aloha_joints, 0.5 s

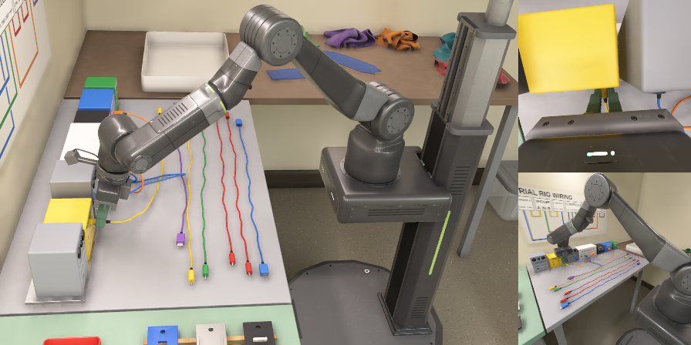R joints -24 61 55 -8 50 29, 747 211 848, 26 0 -97, 0 -100 0, 12. Torso joints 431. Base. Camera 564 1259 1689, -13 -82 -56, -99 11 6
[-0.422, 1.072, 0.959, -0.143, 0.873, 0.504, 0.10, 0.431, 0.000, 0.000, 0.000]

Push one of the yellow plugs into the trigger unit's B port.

[-0.421, 1.073, 0.952, -0.143, 0.879, 0.502, 0.20, 0.431, 0.000, 0.000, 0.000]
